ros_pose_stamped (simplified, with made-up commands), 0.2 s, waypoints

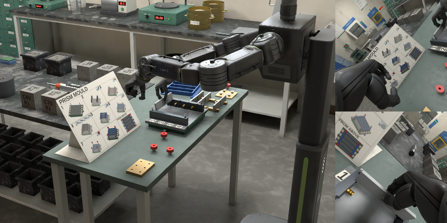R 641 -1 910, -14 -1 -99, 99 0 -14, 3, tips 13 31 104, 19 47 105, 6 47 105, -8 35 47, -18 35 43. L 533 405 1081, 0 -1 -100, -97 26 0, 11, tips 14 -23 91, 14 -56 92, 6 -37 62, -8 -34 56, -18 -33 50. Base. Camera -427 1887 1815, 44 -80 -41, -88 -48 -1
right_pose: {position: {x: 0.6408, y: -0.0014, z: 0.9100}, orientation: {x: -0.706, y: -0.705, z: 0.054, w: 0.044}}
right_gripper: {position: 0.0028}
right_thumb: {thumb_x: 0.0130, thumb_y: 0.0314, thumb_z: 0.1041}
right_index: {index_x: 0.0193, index_y: 0.0468, index_z: 0.1051}
right_middle: {middle_x: 0.0064, middle_y: 0.0469, middle_z: 0.1053}
right_ring: {ring_x: -0.0080, ring_y: 0.0353, ring_z: 0.0470}
right_little: {little_x: -0.0183, little_y: 0.0350, little_z: 0.0428}
left_pose: {position: {x: 0.5326, y: 0.4047, z: 1.0808}, orientation: {x: 0.610, y: -0.792, z: 0.002, w: 0.002}}
left_gripper: {position: 0.0109}
left_thumb: {thumb_x: 0.0141, thumb_y: -0.0231, thumb_z: 0.0906}
left_index: {index_x: 0.0143, index_y: -0.0564, index_z: 0.0915}
left_middle: {middle_x: 0.0057, middle_y: -0.0369, middle_z: 0.0618}
left_ring: {ring_x: -0.0082, ring_y: -0.0339, ring_z: 0.0557}
left_little: {little_x: -0.0180, little_y: -0.0327, little_z: 0.0497}
base: {forward: 0.0000, left: 0.0000, turn_left: 0.000}

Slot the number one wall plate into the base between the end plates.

right_pose: {position: {x: 0.6414, y: -0.0017, z: 0.9105}, orientation: {x: -0.707, y: -0.705, z: 0.041, w: 0.028}}
right_gripper: {position: 0.0000}
right_thumb: {thumb_x: 0.0150, thumb_y: 0.0491, thumb_z: 0.0966}
right_index: {index_x: 0.0182, index_y: 0.0376, index_z: 0.1013}
right_middle: {middle_x: 0.0046, middle_y: 0.0375, middle_z: 0.1006}
right_ring: {ring_x: -0.0082, ring_y: 0.0346, ring_z: 0.0475}
right_little: {little_x: -0.0180, little_y: 0.0350, little_z: 0.0427}
left_pose: {position: {x: 0.5324, y: 0.4045, z: 1.0810}, orientation: {x: 0.610, y: -0.792, z: 0.002, w: 0.002}}
left_gripper: {position: 0.0112}
left_thumb: {thumb_x: 0.0142, thumb_y: -0.0232, thumb_z: 0.0906}
left_index: {index_x: 0.0143, index_y: -0.0566, index_z: 0.0916}
left_middle: {middle_x: 0.0057, middle_y: -0.0370, middle_z: 0.0619}
left_ring: {ring_x: -0.0082, ring_y: -0.0340, ring_z: 0.0553}
left_little: {little_x: -0.0178, little_y: -0.0327, little_z: 0.0498}
base: {forward: 0.0001, left: -0.0001, turn_left: 0.000}
